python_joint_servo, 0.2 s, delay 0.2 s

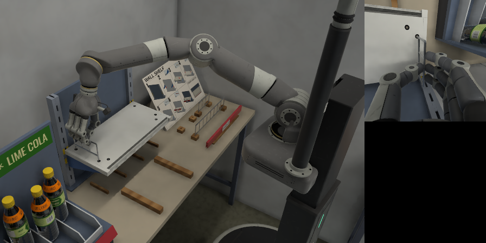R joints -16 62 51 53 -56 81 -69, 629 514 300, -3 28 -96, -14 95 28, 0, tips 0 -15 175, 30 7 177, 0 8 177, -30 8 177. Torso joints 835. Base. Camera -325 1101 1159, 51 -63 -59, -76 -65 3
arm.servo_j([-0.287, 1.083, 0.893, 0.920, -0.983, 1.421, -1.211])
arm.gripper.move(0.000)
arm.move_thumb(0.000, -0.015, 0.175)
arm.move_index(0.030, 0.007, 0.177)
arm.move_middle(0.000, 0.008, 0.177)
arm.move_ring(-0.030, 0.008, 0.177)
torso.move(0.835)
base.move(0.000, 0.000, 0.000)

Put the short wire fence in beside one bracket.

arm.servo_j([-0.283, 1.091, 0.891, 0.934, -0.981, 1.399, -1.200])
arm.move_thumb(0.000, -0.002, 0.169)
arm.move_index(0.030, 0.000, 0.173)
arm.move_middle(0.000, 0.001, 0.174)
arm.move_ring(-0.030, 0.001, 0.174)
